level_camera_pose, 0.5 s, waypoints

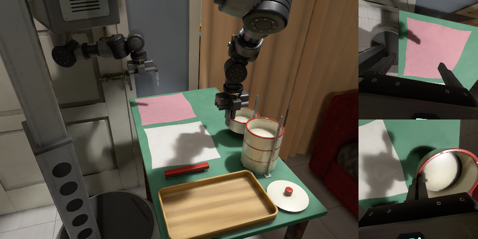R 183 537 805, 0 100 0, 97 0 25, 4. L -167 504 1068, 7 100 5, 98 -8 20, 110. Base. Camera 625, -1 54 84, 100 1 0
R546634451500600500597500525004 L458626517507600505598492520110 B500500500

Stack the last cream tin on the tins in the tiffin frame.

R551589450500600500597500525000
